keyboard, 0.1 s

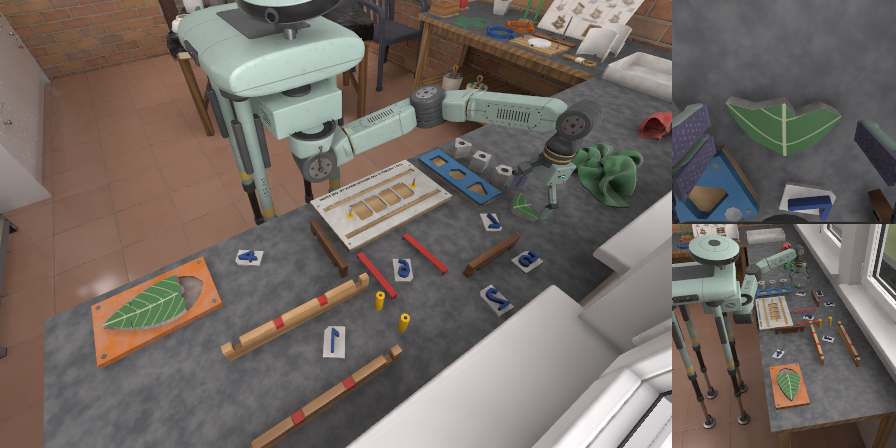R 522 604 608, 0 100 -1, 19 -1 -98, 113. Base. Camera 638, -1 75 66, 100 2 0

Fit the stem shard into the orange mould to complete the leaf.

> f3
